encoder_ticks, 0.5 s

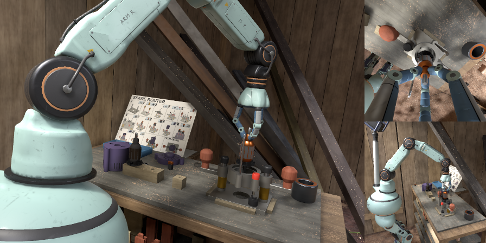R joints 49 30 88 8 57 49, 357 -411 236, 1 0 -100, -20 -98 -1, 14, tips 0 -15 146, 12 7 147, -13 8 146. Torso joints 277. Base. Camera -543 -317 422, 97 13 -18, 15 -98 9
2606,2394,3045,2138,2693,2603,14,0,-15,146,12,7,147,-13,8,146,277,0,0,2048

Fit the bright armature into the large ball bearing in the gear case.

2607,2400,3054,2146,2677,2595,0,0,3,137,-10,-7,131,7,-4,132,278,0,0,2048
